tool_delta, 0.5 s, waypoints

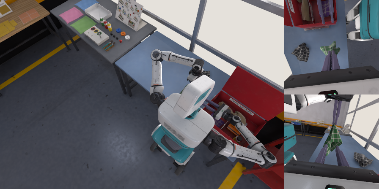R 409 1276 616, -69 17 71, 72 0 70, 36. L 305 1181 725, 0 100 0, -71 0 -70, 3. Base. Camera 1489, -7 87 48, 100 8 0

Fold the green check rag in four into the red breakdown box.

L500500500500500500503 B500500500
